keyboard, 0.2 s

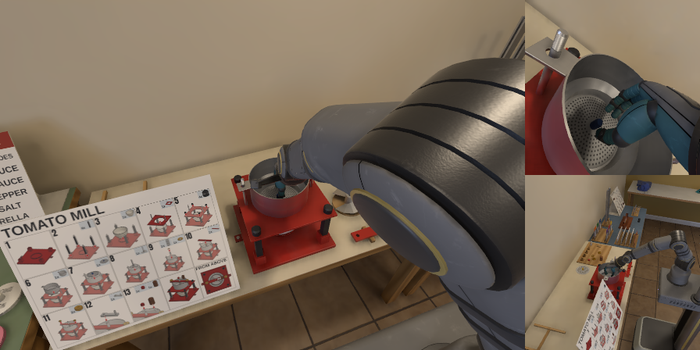R 18 469 445, -6 100 2, -4 -2 100, 28, tips 12 19 104, 18 60 106, 4 59 105. Base. Camera 1409, -4 68 73, 100 6 0

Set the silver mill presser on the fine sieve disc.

> d17 r41 w6 q1
